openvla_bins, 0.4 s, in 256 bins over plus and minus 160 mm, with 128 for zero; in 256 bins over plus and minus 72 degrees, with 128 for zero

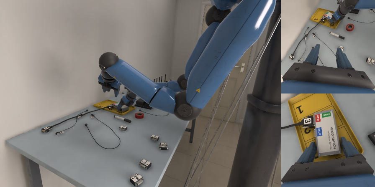R -131 104 1172, -45 62 64, 72 -16 67, 78. L -148 -11 773, -13 48 87, 93 37 -6, 52. Base. Camera 461, 3 -96 -28

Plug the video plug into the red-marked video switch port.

136 103 113 128 128 128 211 128 128 128 128 128 128 140 128 128 128
